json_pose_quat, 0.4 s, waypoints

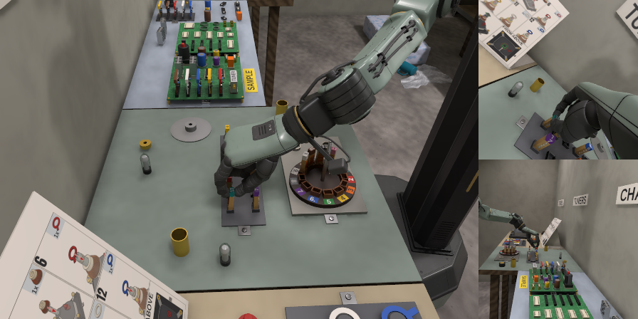R 513 472 57, 22 -8 -97, 96 19 20, 0, tips 26 56 145, 28 79 150, 7 43 87, -13 42 77. Camera 454 967 572, 9 -74 -66, -99 -12 1
{"arm": {"position": [0.513, 0.472, 0.057], "rotation": [0.111, 0.634, 0.765, 0.038], "gripper": 0.000, "thumb": [0.026, 0.056, 0.145], "index": [0.028, 0.079, 0.150], "middle": [0.007, 0.043, 0.087], "ring": [-0.013, 0.042, 0.077]}}

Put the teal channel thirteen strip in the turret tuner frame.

{"arm": {"position": [0.495, 0.476, 0.111], "rotation": [0.127, 0.623, 0.769, 0.057], "thumb": [0.025, 0.063, 0.141], "index": [0.028, 0.072, 0.148], "ring": [-0.013, 0.041, 0.077]}}
